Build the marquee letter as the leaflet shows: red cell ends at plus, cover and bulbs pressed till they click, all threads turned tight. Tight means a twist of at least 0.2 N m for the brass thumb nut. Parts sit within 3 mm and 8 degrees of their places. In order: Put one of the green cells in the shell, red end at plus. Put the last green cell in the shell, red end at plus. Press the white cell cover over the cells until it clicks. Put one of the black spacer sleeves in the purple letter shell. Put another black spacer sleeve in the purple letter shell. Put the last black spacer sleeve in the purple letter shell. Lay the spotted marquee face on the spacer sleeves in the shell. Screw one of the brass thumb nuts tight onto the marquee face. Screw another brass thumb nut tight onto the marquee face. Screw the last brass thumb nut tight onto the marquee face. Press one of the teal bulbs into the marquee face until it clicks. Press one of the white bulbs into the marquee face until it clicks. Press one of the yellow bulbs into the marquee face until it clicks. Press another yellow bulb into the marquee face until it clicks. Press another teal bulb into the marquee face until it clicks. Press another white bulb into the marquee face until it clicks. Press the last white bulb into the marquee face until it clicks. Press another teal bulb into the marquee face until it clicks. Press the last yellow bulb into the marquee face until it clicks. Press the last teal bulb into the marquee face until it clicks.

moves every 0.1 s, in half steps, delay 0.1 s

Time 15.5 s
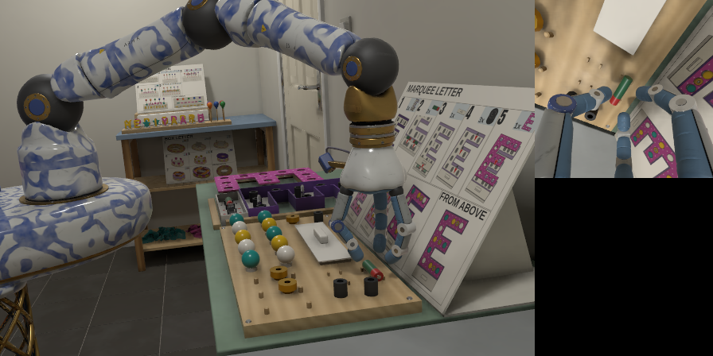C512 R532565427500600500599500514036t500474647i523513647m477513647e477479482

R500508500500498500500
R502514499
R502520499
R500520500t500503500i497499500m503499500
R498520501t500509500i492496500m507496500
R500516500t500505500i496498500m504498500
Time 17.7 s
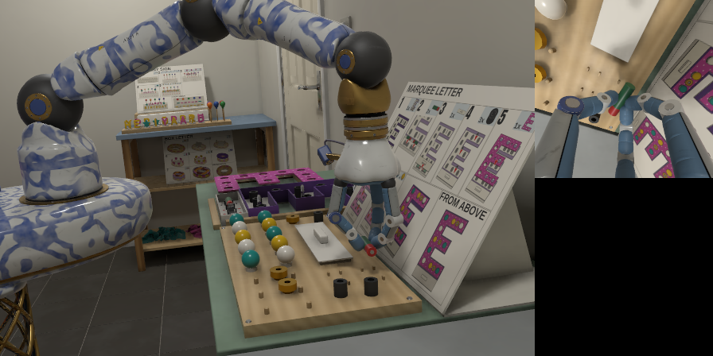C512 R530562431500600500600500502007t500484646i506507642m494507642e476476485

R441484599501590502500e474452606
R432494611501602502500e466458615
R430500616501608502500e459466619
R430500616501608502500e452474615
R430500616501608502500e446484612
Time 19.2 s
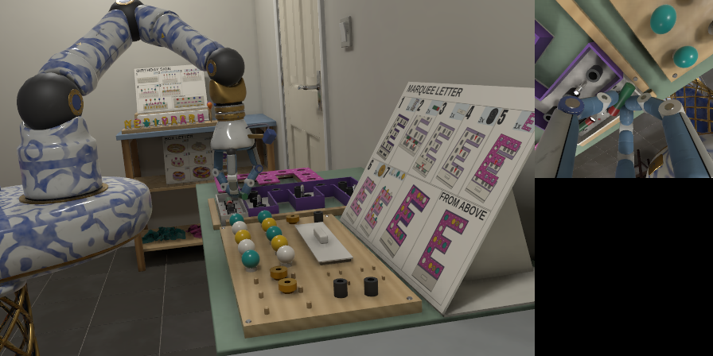C512 R478563516501600500408500461007t500484645i506507642m494508642e423468565

R476516540501538502500e464518517
R489508517501518502500e485508506
Re498502501
R500500500
hold
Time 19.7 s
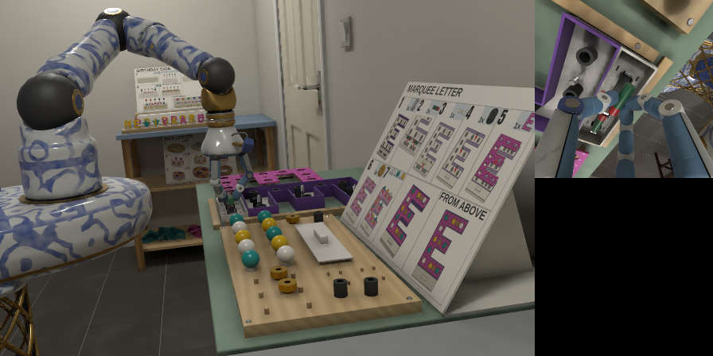C512 R473566524500600500401500485007t500484645i506507642m494508642e414473570

R502500499503500501500
R503506501
R505512502503502501500
R504518500
R502518499
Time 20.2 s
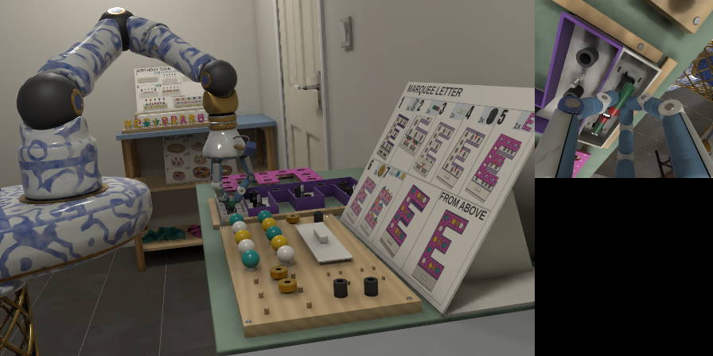C512 R474568524499600501401499486007t500484645i506507642m494508642e416473569

R500518500
R500514500
R501512497
R500508496502500499500
R501504497
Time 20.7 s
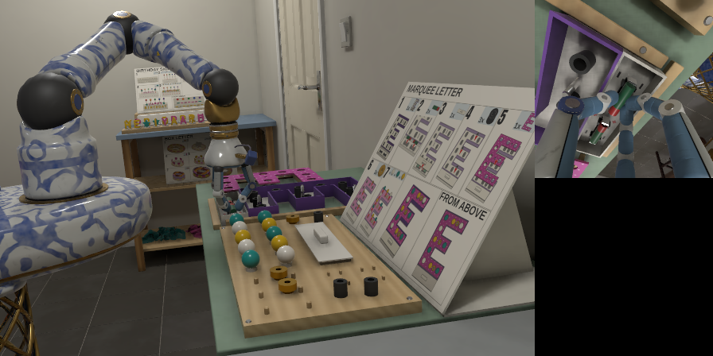C512 R474572524499600501401499486007t500484645i506507642m494508642e418475570

hold
R500500500
hold
Ri490490492m510491492
R500498500t500510495i495493496m505493496
Rt500502499i504499501m496499501
R500496500t500496501i511503504m489503504
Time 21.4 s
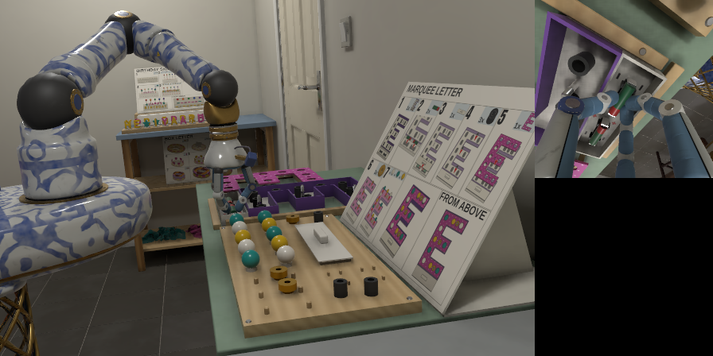C512 R474572523500600502401500486007t500484645i506508642m494508642e418475570

R500492500t500495501i511503504m488503504
R500484500t500494501i510503503m490502503
R501476497t500495501i504501501m496501501e490494498
R504460491t500498501
R513448482t500497500i503501500m497502500
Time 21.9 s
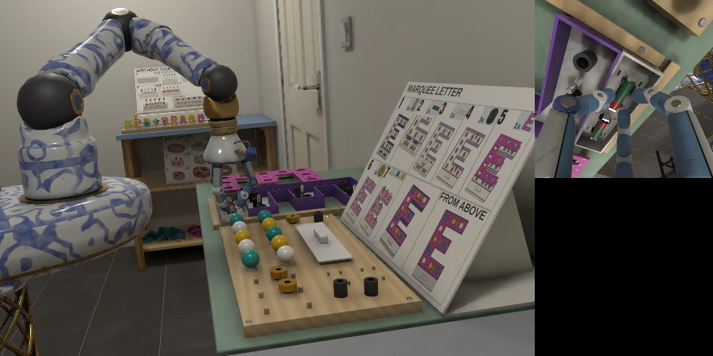C512 R474568523500600502401500486027t500478647i518511647m482510646e417473569

R527448461i504502500m496502500
R539460441498500501500i503502500
R554476422e583494468
R563490408e603504459
R567498399e607508450
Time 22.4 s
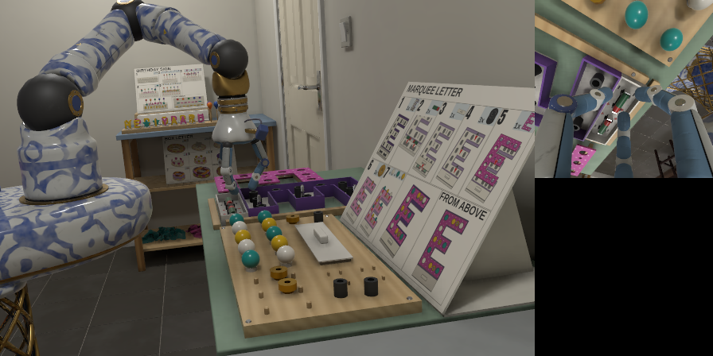C512 R482558511499600502401500486033t500475647i521512647m478512646e427469563

R568498397e604510441
R568500397
R567502399496502497500
R569506398e583522425
R566512402e577530423
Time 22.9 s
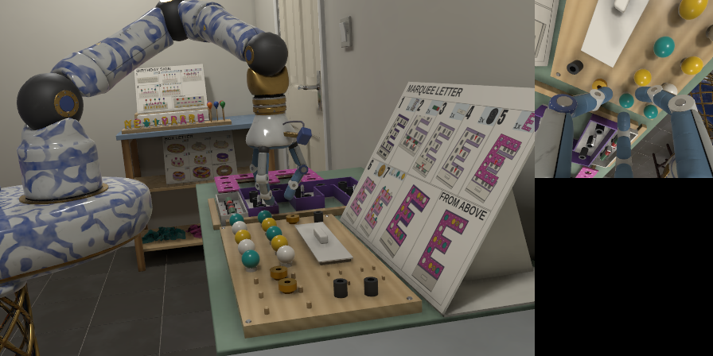C512 R500558485499600501401499487034t500475647i522513647m478512646e455471546

R558520413e566532427
R549524425e552530436
R535518450
R523512470
R511506487
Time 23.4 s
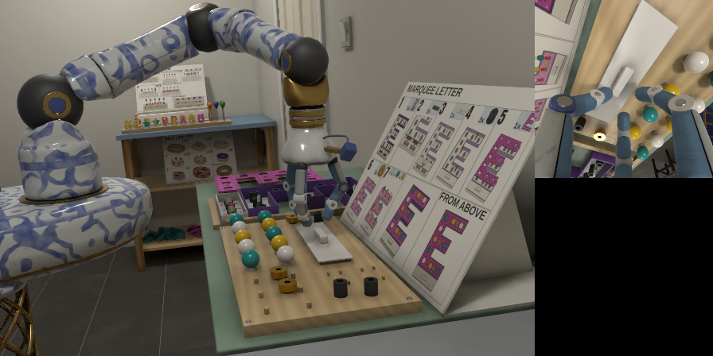C512 R514562464499600501401499487034t500475647i522513647m478512646e471479528

hold
hold
hold
R499508498
R499514498500498500500
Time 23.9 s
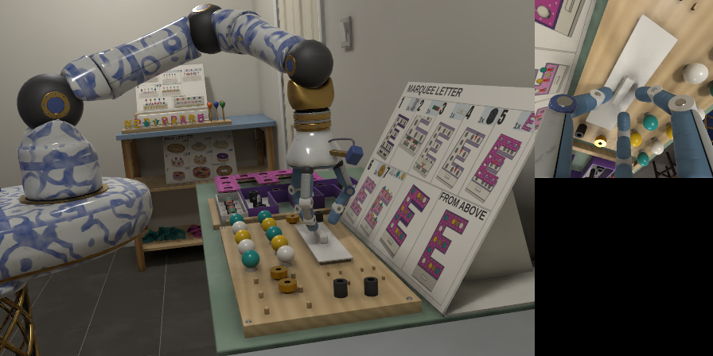C512 R515563462500600500401500487034t500475647i522513647m478512646e472480526

R499520498
R500520500t500503500i498499500m502499500
R500518500t500508500i493496500m507496500
R500514500t500502499i498498499m502499499
R500510500t500508497i489493495m511494495
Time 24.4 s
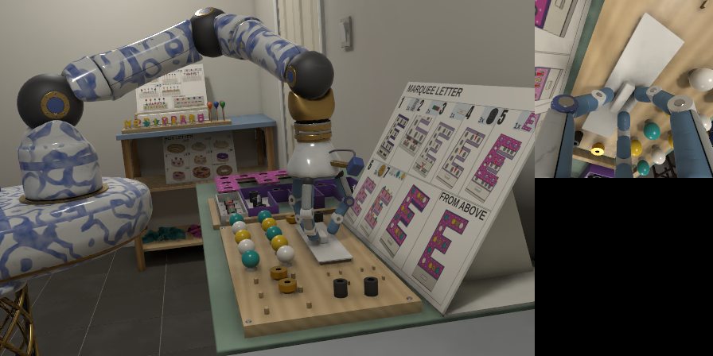C512 R515568462500600500401500486028t500478647i520511647m480511647e473482526

Rt500504500i497498500m503498500
Rt500498501
Ri499499502m495502502
Rt500505498i496497498m504497498
Rt500514494i486491491m515491492
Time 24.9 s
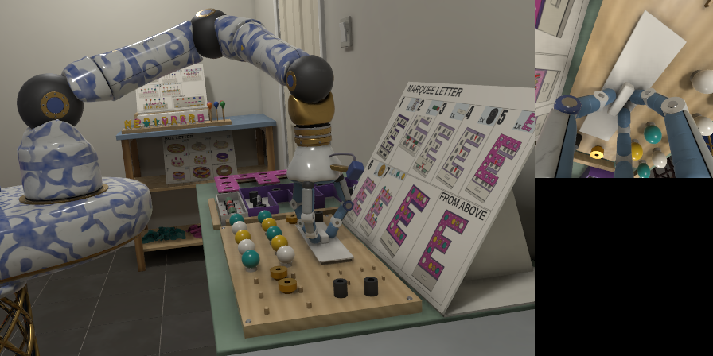C512 R515569462500600500401500486021t500479646i514509647m484509646e473482526

Rt500521490i478487484m524486485
Rt500521489i479486485
Rt500522489i486487489m513487490
R497498499i488486490
R498488501t500520489i488485490m512486490
